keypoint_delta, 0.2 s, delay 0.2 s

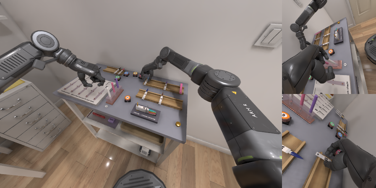R 48 412 562, -3 100 1, -93 -3 36, 17, tips 15 31 125, 23 63 125, 6 62 125, -10 40 66, -21 39 59. L -218 308 354, 6 100 0, -100 6 -8, 13, tips 17 -27 106, 18 -67 107, 7 -43 74, -9 -40 66, -21 -39 59. Base. Head -8 38. Camera 448, 1 71 71, 100 -2 0

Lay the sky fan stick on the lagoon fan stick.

R500512500494499502507500497t500505500i500496500m500497501r500500500l500500500 L500500500496500499505499500t500500500i499500500m500500500r500500500l500500500 B500500500 E500500
